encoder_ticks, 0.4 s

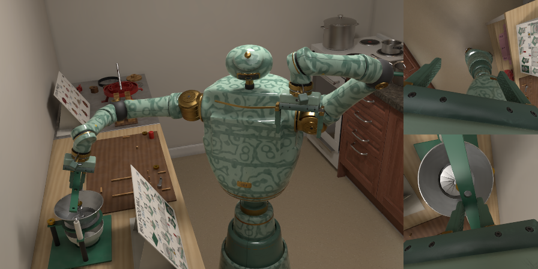R joints 71 80 -60 94 -146 110 -56, 447 -567 261, 16 -27 -95, 50 -81 31, 25. L joints 163 43 -120 102 -87 125 -173, 357 234 544, 7 0 -100, 0 -100 0, 110. Torso joints 386. Base. Camera 1534 408 1168, -82 -34 -47, -35 93 -6
2855,2962,1365,3115,385,3304,1410,25,3906,2540,685,3210,1055,3466,83,110,386,0,0,2048

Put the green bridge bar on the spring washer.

2854,2964,1367,3115,390,3299,1412,0,3905,2540,684,3210,1054,3466,83,110,386,0,0,2048
